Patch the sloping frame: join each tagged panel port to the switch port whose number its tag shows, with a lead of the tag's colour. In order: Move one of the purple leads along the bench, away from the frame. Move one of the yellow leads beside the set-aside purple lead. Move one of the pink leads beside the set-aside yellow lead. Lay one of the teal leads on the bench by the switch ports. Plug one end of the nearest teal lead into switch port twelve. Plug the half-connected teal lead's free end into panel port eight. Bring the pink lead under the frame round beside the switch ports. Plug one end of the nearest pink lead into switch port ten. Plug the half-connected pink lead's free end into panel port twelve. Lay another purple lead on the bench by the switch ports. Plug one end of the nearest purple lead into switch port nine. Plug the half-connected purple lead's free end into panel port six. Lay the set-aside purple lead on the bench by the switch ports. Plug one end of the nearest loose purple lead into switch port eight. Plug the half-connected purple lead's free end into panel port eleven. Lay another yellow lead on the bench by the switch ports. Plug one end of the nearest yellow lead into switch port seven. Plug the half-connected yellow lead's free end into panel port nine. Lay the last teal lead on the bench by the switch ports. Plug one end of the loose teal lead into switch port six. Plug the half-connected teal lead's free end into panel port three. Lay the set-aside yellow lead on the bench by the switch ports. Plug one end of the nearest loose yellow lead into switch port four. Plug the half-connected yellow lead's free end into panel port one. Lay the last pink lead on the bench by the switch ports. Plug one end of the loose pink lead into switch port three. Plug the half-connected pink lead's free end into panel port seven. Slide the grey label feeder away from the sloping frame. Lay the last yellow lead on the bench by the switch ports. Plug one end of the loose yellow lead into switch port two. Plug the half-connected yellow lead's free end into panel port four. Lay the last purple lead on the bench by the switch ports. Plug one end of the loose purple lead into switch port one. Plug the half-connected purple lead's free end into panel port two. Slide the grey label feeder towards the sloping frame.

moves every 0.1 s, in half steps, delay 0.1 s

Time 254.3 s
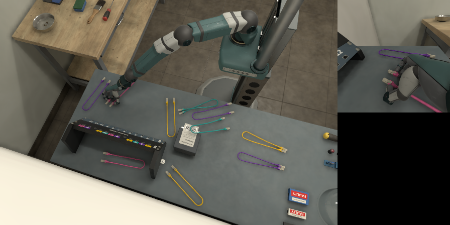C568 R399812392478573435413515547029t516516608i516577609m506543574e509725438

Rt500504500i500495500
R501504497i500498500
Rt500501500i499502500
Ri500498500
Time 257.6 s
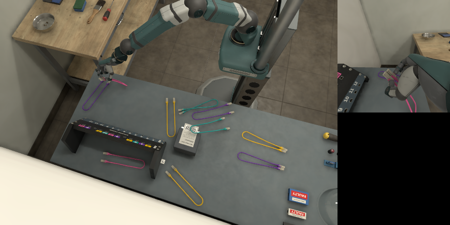C568 R403760404474573436415515551012t518528607i518565607m506545563e521688446

R502424504
R502438504
R501454502500500500500
R501468502
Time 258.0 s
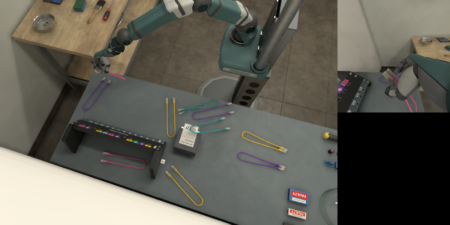C568 R403746404474573436416515551012t518528607i518565607m506545563e525682448

hold
R500496500
hold
hold
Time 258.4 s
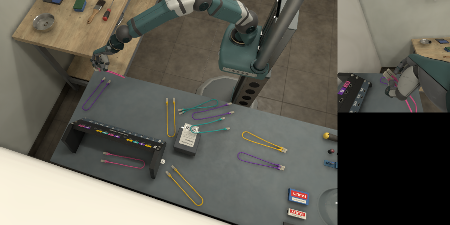C568 R403742405474573437416515551012t518528607i518565607m506545563e526681448

hold
R506494490500498500500
R513488476500496500500
R521480461500494500500
R528474451500492500500
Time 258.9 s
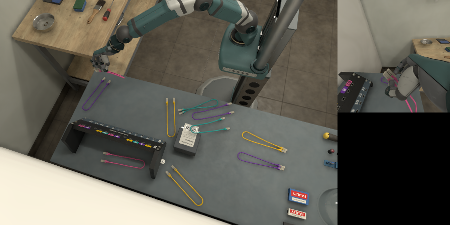C568 R404742403474573436415515551012t518528607i518565607m506545563e527680447

R533466438500490500500
R540462426500488500500
R545456417500486500500
R548456413500486500500
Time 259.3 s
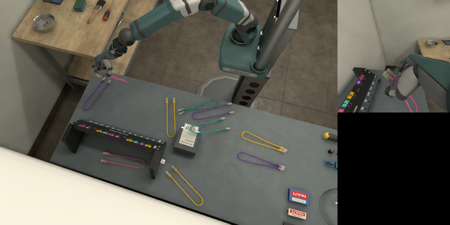C568 R411735390479573434412515544012t518528607i518565607m506545563e531677444

R548454413500486500500
R548456413500486500500
R547456412500484500500
R547454412500484500500
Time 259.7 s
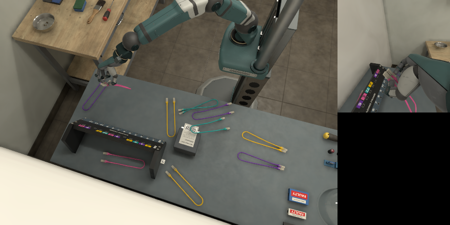C568 R422726373486573433407515535012t518528607i518565607m506545563e536675439

R549456411500486500500
R549456411500486500500
R547458416500486500500
R542460420500486500500
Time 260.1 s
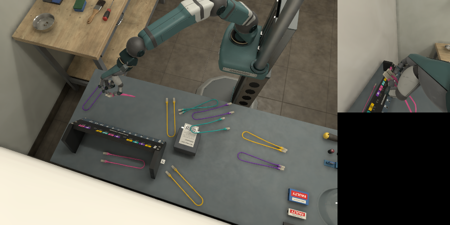C568 R432716355493573432404514525012t518528607i518565607m506545563e538675433

R536466432500488500500
R531472443500492500500
R524480458499494498500
R518486472500496500500
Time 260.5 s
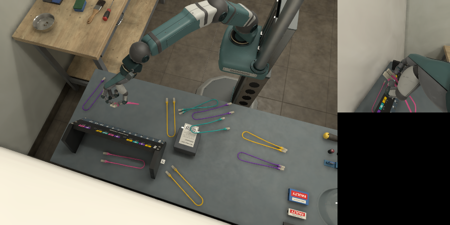C568 R439710342499573432403514517012t518528607i518565607m506545563e539678428

R508492485
hold
R502500499
R502500499500500500500
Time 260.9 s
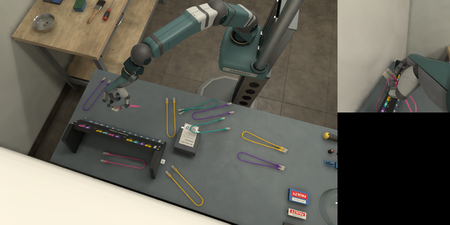C568 R442707337501573431402515515012t518528607i518565607m506545563e539679426

hold
hold
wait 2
B498500500
B496500500
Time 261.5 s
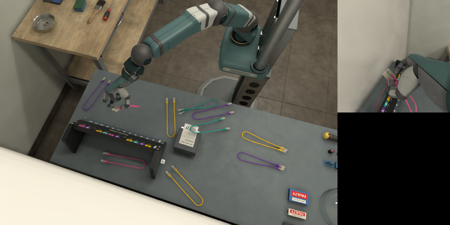C568 R442707337501573431402515514012t518528607i518565607m506545563e539679426

B494500500
B493500500
B492500500
B491500499
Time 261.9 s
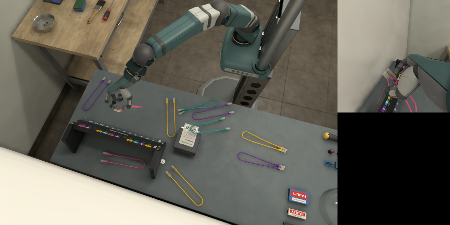C568 R444707336501573431402515514012t518528607i518565607m506545563e541679425

B490500499
B490500499
B489500500
B489500500
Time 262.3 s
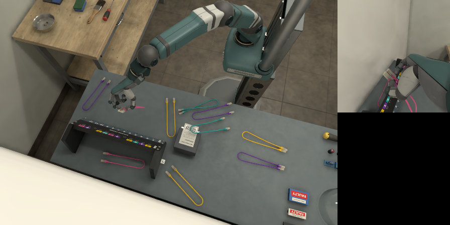C568 R448707335501573431402515515012t518528607i518565607m506545563e545679424

B490500499
B491500499
B491500499
B492500500
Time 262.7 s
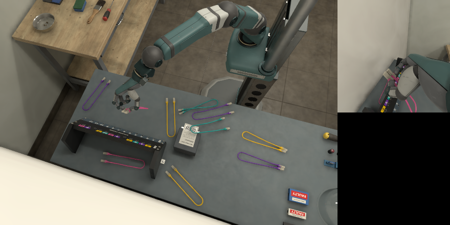C568 R451707334501573431402515515012t518528607i518565607m506545563e549679423

B494500500
B496500500
B497500500
hold
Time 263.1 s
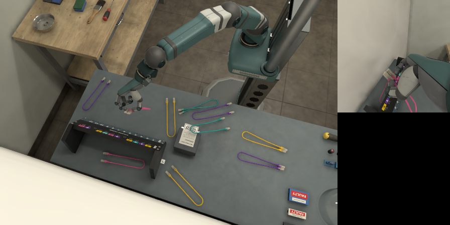C568 R454707334501573431402515515012t518528607i518565607m506545563e552679422

B499500500
B498500500
Ri501493497 B496500500
B494500500
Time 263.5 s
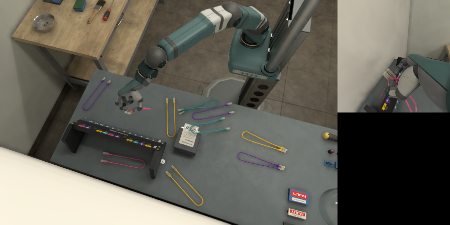C568 R454707334501573431402515515012t518528607i518565607m506545563e552679422

B493500500
B492500499
B491500499
B490500499
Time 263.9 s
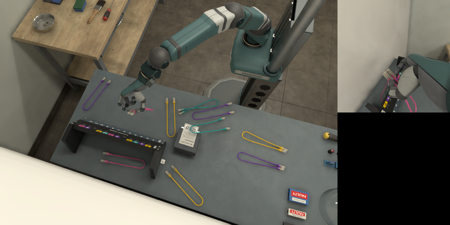C568 R457707333500573431402515515012t518528607i518565607m506545563e555679421

B490500500
B489500500
B489500499
B490500499
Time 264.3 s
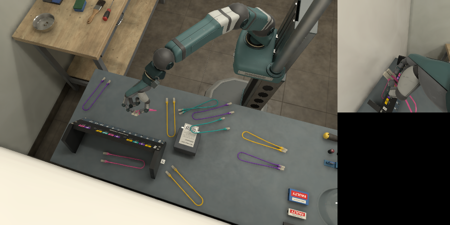C568 R461707332500573431402515515012t518528607i518565607m506545563e559679420

B491500499
B491500500
B492500500
B494500500
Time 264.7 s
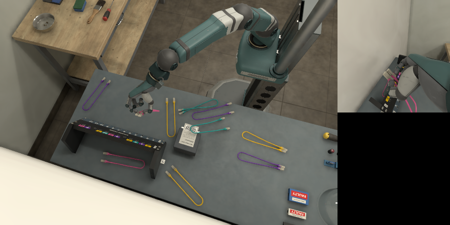C568 R465707331500573431402515515012t518528607i518565607m506545563e563679419

B496500500
B497500500
hold
hold
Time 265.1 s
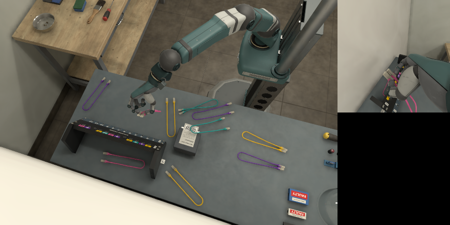C568 R466707330500573431402515515012t518528607i518565607m506545563e565679419

B498500500
B496500500
B494500499
B493500499
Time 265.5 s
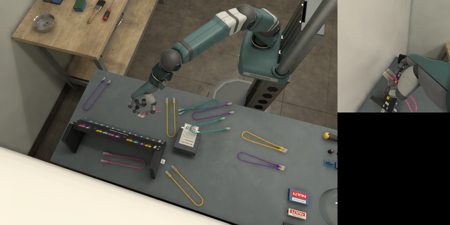C568 R468707330500573431402515515012t518528607i518565607m506545563e566679418

B492500499
B491500500
B490500500
B489500500
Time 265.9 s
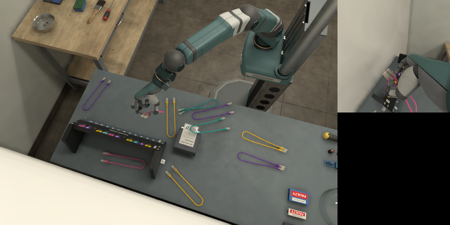C568 R471707329500573431402515515012t518528607i518565607m506545563e569679418

B489500499
B489500499
B490500499
B491500500
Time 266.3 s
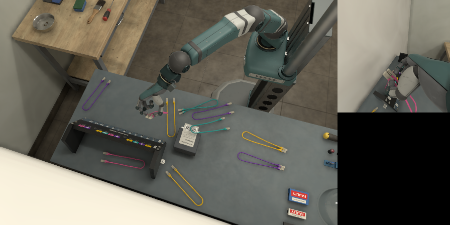C568 R475707328500573431402515516012t518528607i518565607m506545563e573679416

B492500500
B492500500
B494500500
B496500500
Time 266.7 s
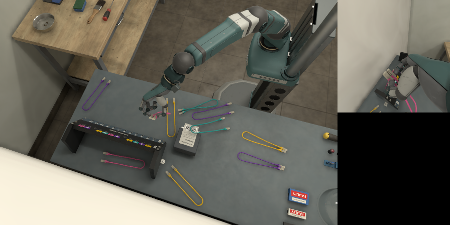C568 R478707327500573431402515516012t518528607i518565607m506545563e576679415

B498500500
hold
B499500500
B497500500
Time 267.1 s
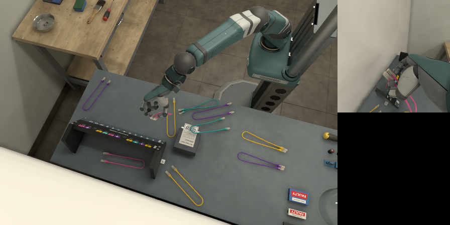C568 R479707327500573431402515516012t518528607i518565607m506545563e577679415

B495500499
B494500499
B493500499
B491500500
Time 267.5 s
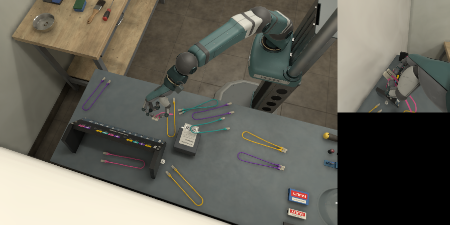C568 R480707327500573431402515516012t518528607i518565607m506545563e579679415

B490500500
B490500500
B490500499
B489500499
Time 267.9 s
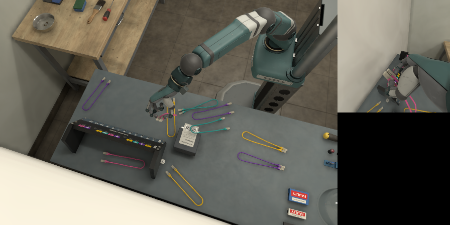C568 R484707326500573431402515516012t518528607i518565607m506545563e583679413

B489500499
B490500500
B491500500
B492500500
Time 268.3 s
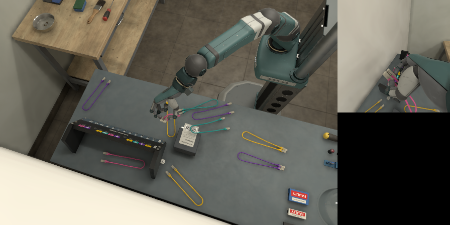C568 R488707325500573431402515516012t518528607i518565607m506545563e587679412

B493500499
B495500500
B496500500
hold
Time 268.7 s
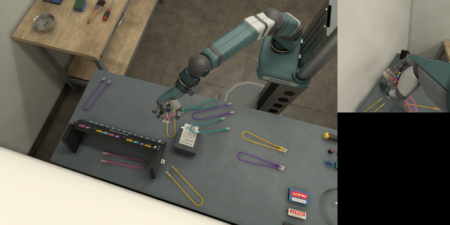C568 R491707324500573431402515516012t518528607i518565607m506545563e589679411

hold
B499500500
B497500500
B495500500
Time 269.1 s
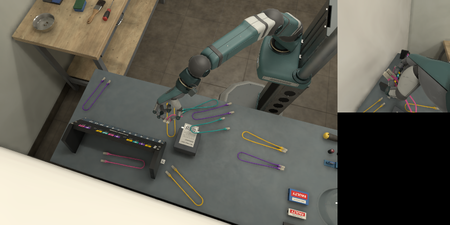C568 R491707324500573431402515516012t518528607i518565607m506545563e590679411

B494500500
B492500499
B491500499
B490500499
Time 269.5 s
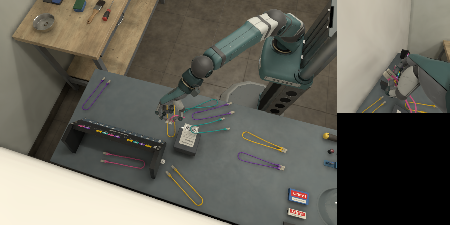C568 R493707323500573431402515516012t518528607i518565607m506545563e592679410

B490500500
B490500500
B489500499
B489500499
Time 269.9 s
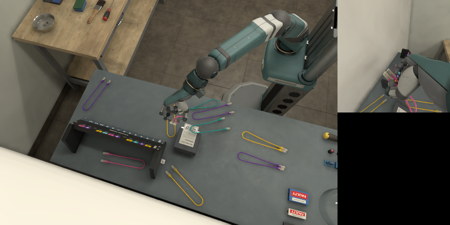C568 R497707322499573431402515516012t518528607i518565607m506545563e596679409

B490500499
B491500500
B492500500
B493500500
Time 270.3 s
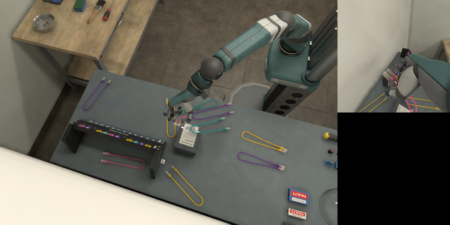C568 R501707321499573431402515516012t518528607i518565607m506545563e600679408

B494500500
B496500500
B497500500
hold
